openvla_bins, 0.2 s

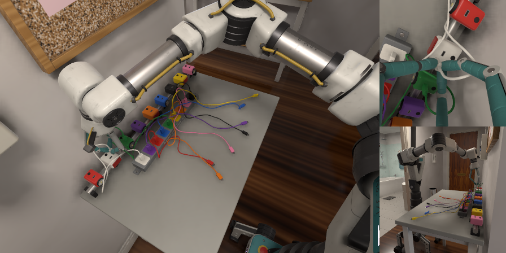R -260 71 665, -16 53 83, -86 -49 15, 1, tips 0 -14 197, 3 0 199, -4 1 199. Base. Camera 681, -4 -62 -79

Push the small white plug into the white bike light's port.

122 130 132 128 126 130 71 128 130 127 126 127 126 130 127 126 128 128 128
